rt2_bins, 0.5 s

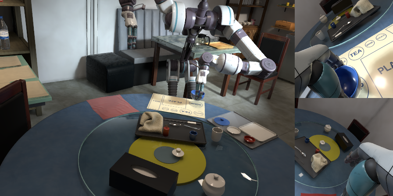R 529 -560 442, 0 0 -100, 100 0 0, 119, tips 21 -14 152, 30 130 154, 6 130 155. L 444 -58 84, 0 0 -100, -95 30 0, 92, tips 22 -1 155, 30 -116 157, 6 -110 155. Base. Camera 1977 -734 794, -88 19 -43, 16 98 9

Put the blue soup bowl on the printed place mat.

0 128 128 128 128 128 128 0 128 128 128 128 128 128 128 128 128 128 128 112 128 128 128 89 128 128 128 128 128 128 128 128 128 128 128 128
